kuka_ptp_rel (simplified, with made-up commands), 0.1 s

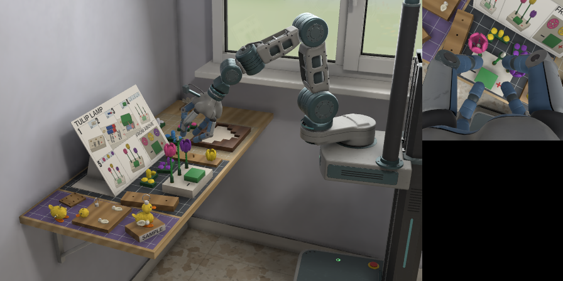R joints -35 6 2 120 11 26 135, 608 258 215, 53 10 -84, -31 -90 -30, 50, tips 0 -34 157, 34 0 157, 0 35 158, -34 0 157. Torso joints 584. Base. Camera 56 1842 967, 26 -87 -42, -96 -28 -2

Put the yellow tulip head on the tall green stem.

PTP_REL {A1 4.92, A2 0.14, A3 -1.55, A4 3.51, A5 -5.22, A6 -1.83, A7 -7.19}
GRIP(49.7)
